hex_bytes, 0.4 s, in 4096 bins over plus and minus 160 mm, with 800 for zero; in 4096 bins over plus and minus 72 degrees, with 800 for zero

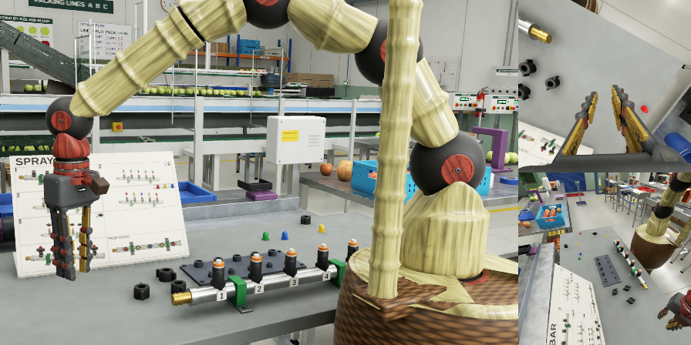R -335 368 961, 1 100 1, -54 1 -84, 29. Base. Camera 1337, 1 18 98, 100 -4 0

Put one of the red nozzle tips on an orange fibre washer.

563C1A8E380180B9DFC6C800800800
